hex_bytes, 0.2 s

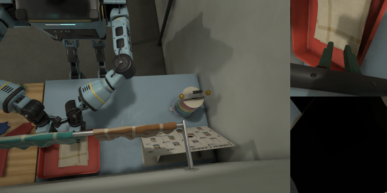R -358 1007 144, 29 84 -47, 7 -51 -86, 24. L -252 1026 146, -2 86 -51, -8 50 86, 23. Base. Camera 1106, 9 93 36, 99 -10 0

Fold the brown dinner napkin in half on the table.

7FF8086C67977D77F1C917C37EA6CB87181F7F1C9C800800800
